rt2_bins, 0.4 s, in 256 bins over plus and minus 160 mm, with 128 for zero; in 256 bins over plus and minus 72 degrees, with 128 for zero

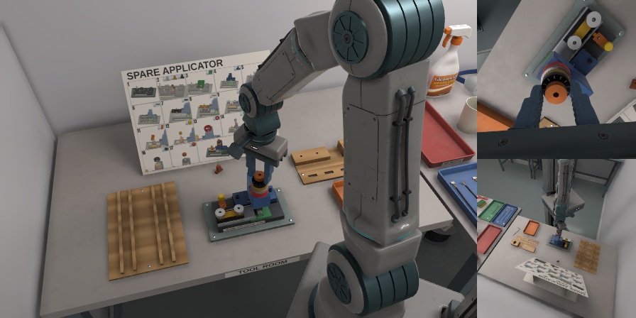R 341 -207 979, 0 0 -100, 99 -12 0, 32. Base. Camera 102 371 1677, 31 -62 -72, -90 -43 -2

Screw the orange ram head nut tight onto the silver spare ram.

0 128 128 128 128 128 129 254 128 128 128
